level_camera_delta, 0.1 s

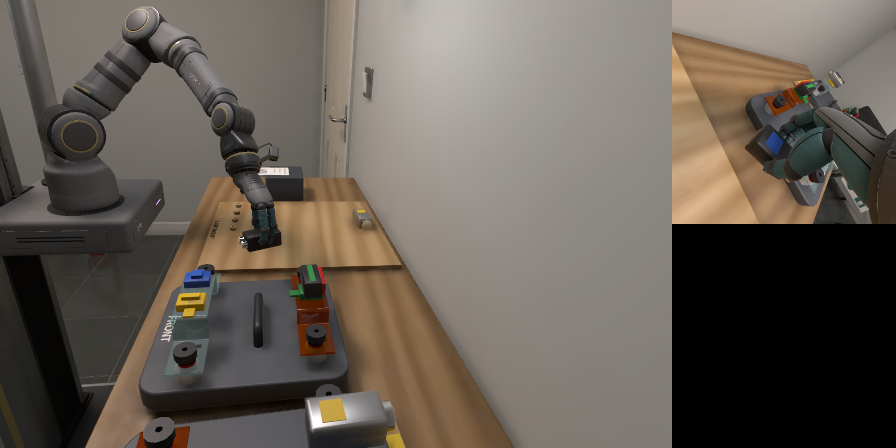R -123 323 677, 0 100 0, 49 0 -87, 30, tips 13 17 105, 20 60 105, 5 60 106. Base. Camera 424, 2 40 92, 100 -5 0

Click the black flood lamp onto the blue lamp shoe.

R467464421500519500485t502523494i499488497m500489496 B500500500
